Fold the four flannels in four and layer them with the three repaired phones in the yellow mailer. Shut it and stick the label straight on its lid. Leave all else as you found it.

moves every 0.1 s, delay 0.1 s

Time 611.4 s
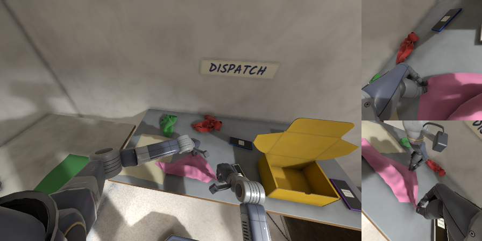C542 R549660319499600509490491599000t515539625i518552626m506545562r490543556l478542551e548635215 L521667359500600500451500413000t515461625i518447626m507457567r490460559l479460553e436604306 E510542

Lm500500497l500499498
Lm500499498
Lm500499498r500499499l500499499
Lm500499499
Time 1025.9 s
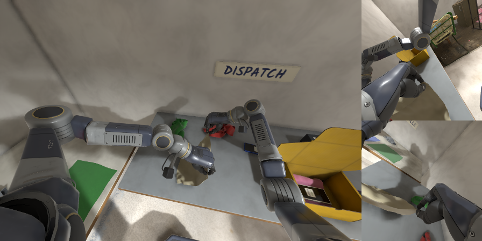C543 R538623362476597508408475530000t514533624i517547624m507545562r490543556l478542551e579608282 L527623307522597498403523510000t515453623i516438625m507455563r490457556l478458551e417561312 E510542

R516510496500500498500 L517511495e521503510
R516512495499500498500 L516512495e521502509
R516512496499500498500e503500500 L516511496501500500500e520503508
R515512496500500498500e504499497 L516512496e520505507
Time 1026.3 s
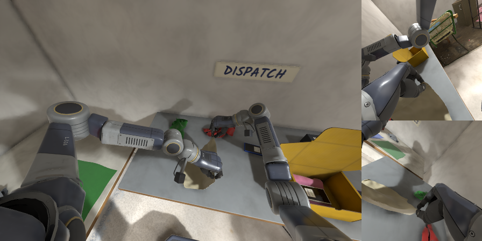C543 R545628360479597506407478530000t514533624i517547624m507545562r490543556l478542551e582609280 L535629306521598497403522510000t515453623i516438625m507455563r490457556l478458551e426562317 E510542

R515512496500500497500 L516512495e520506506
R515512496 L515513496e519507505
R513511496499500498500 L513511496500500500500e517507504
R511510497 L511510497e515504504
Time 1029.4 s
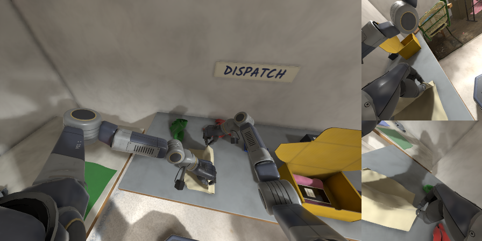C543 R536648362489599503405488527000t514533624i517547624m507545562r490543556l478542551e575611282 L528648308512599498401512512000t515453623i516438625m507455563r490457556l478458551e425570316 E510542

R483509502500500497500 L485509502501500503500
R484510502499500497500 L486510501500500503500
R484511502499500497500 L486512501500500503500e496501498
R485511502500500497500 L487513501501500503500e498500499
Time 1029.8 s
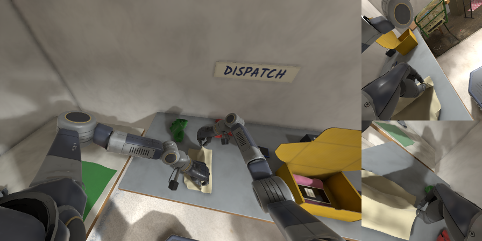C543 R529652364493600502404493527000t514533624i517547624m507545562r490543556l478542551e571610284 L521653309507600499401507512000t515453623i516438625m507455563r490457556l478458551e422570315 E510542

R486512501500500497500 L488513502501500504500
R488513501500500497500 L490513501500500503500
R489514501500500498500 L492514500500500503500
R492514500499501498500 L493514500501500503500
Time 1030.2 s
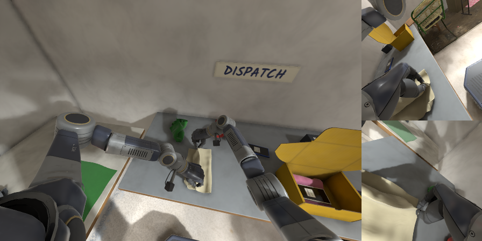C543 R524658365497600501404497527000t514533624i517547624m507545562r490543556l478542551e568609286 L517659310503600499401503512000t515453623i516438625m507455563r490457556l478458551e421572314 E510542

R494513500499500498500 L495513500501500502500
R496510500 L497511499
R497507499500500499500 L498507499500500501500
L499503499
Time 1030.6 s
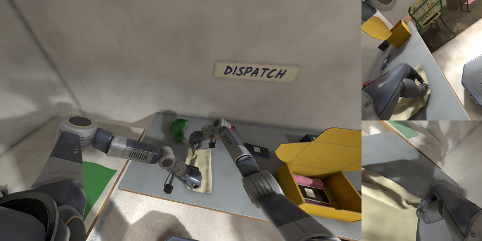C543 R522663365499600500404499527000t514533624i517547624m507545562r490543556l478542551e565608287 L515663310501600500401501512000t515453623i516438625m507455563r490457556l478458551e422574314 E510542

hold
hold
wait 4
R501500498 L501499499
hold
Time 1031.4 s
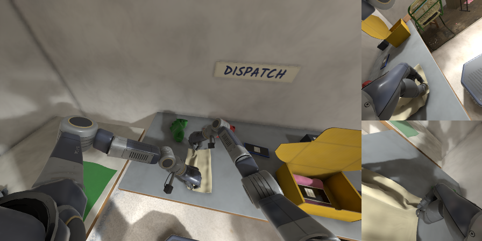C543 R522664365500600500404500528000t514533624i517547624m507545562r490543556l478542551e565608287 L515664310500600500401500512000t515453623i516438625m507455563r490457556l478458551e422574314 E510542

hold
R500499499
hold
L501501499
R501501498 L501502499
R502503498 L502503498500500499500
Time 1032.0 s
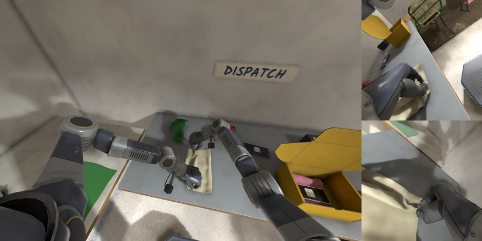C543 R522664365500600500404500528000t514533624i517547624m507545562r490543556l478542551e565608286 L515664310500600500401500512000t515453623i516438625m507455563r490457556l478458551e422575314 E510542

R503503498 L502504498
R503503499 L502504498
R502503499 L501504498
R501502499 L501503499500500499500
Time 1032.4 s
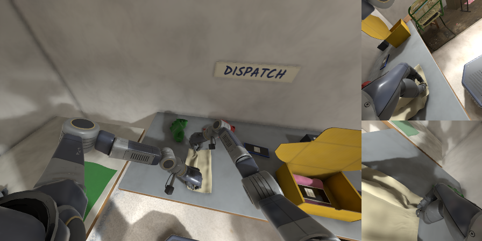C543 R523666365500600500404500528000t514533624i517547624m507545562r490543556l478542551e565609287 L516665310501600500401501512000t515453623i516438625m507455563r490457556l478458551e422576314 E510542

R501502498t502511497 L500502499
hold
hold
R500501499 L499501499e501498501
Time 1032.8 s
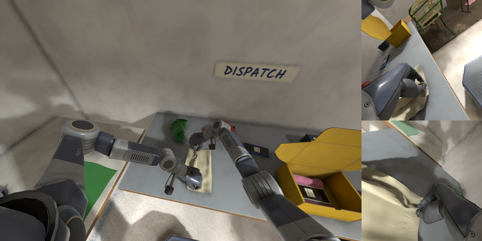C543 R523666365500600500404500528000t514533624i517547624m507545562r490543556l478542551e565609287 L516666310502600500401502512000t514453623i515437625m507455563r490457556l478458551e422578313 E510542

R499501499t501506499i500499499m500499503r500499502l500499501 L498501499t501503500i500503499m500500502r500501502l500501501
R499501499t501496500i499514502m500499506r500498507l501499503 L497501499t501518502i500494500m499502507r500502506l501502505
R498501499t501489500i498526502m500497509r500498506l501497506 L496501499t501528501i500487500m499501510r500502505
R497501499t501488500i498529501m500499509l501498507 L496501499t501528501i500486501r500502507l500501504
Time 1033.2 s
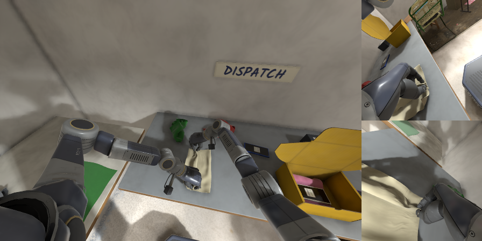C543 R522666365500600500404500528005t515531624i516557626m507544568r490541561l479540554e565608287 L515666310502600500401502512006t515465624i516433625m506457569r490459561l479460555e421577313 E510542

R497501499t501487500i499516499r500500502 L497500499t500524499i499490500m500500505r500501505
R498501499t500490501i499504499r500500502l500500503 L497500499t500518499i499494500m500500502l500500502
R499500499r500500502 L497501499t500512499m500500502r500500502
R499500499t501494501r500500502 L497500499t500507500i500499500m500500501l500500502
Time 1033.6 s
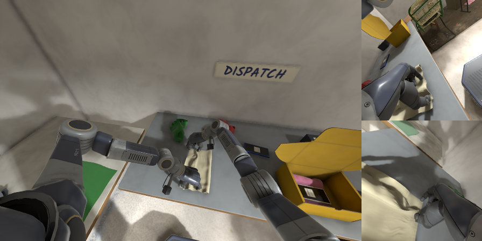C543 R521666366500600500404500527023t515521624i515573625m507543574r490541563l479539559e564608287 L514666310502600500401502512033t515488623i515422625m506456573r490460565l478460557e421577313 E510542

R498501499r500500502 L497500500t500497501i501503500l501501502
R498501500t501498500 L497500500t500489501i501508500m500500498r500499498l501501500
R498501499 L497500499t501485500i501511499m500500497r500500497l501500498
R498501499t500501500 L497500499m500500497
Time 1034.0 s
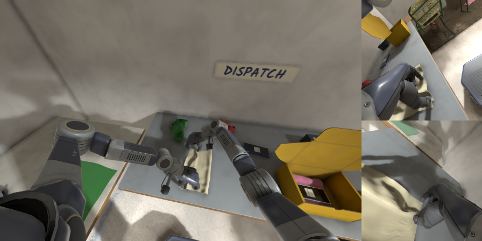C543 R520666366500600500404500528026t515517624i515573625m507543574r490540566l479539559e563608288 L512666311502600500401502512029t515485624i516426625m506456573r490460565l479461558e419577312 E510542

R498501499t500503500 L498500500t501490499i501507499m500500497r500500497l501500497
R498501499t500504500 L498500500t500495500i500503500m500500497r500500497l500500498
R498501499t500505500 L498500499t500498500m500500497l500500498
Rt500506500 Lm500500497r500499498l500499498
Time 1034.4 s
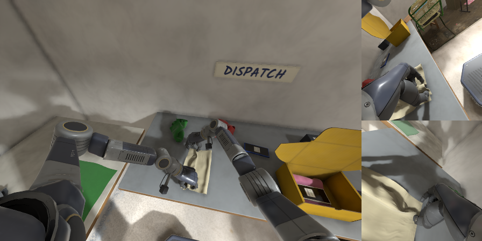C543 R519666366500600500404500528026t515517624i515573625m507543574r490540566l479539559e563607288 L511666311502600500401502512014t516474623i516434624m506456569r490460561l479460555e418577311 E510542

R499501498 Ll500499499
Rt500505500 L500500499m500500501r500499500l500500501
Rt500504500 Lt499501501i499499501m500500502r500500502
Rt500505500i500496500 Lt499502501m500500503l500501502
R501499497t500503500i500497500 Lm500500503r500500502l500500502
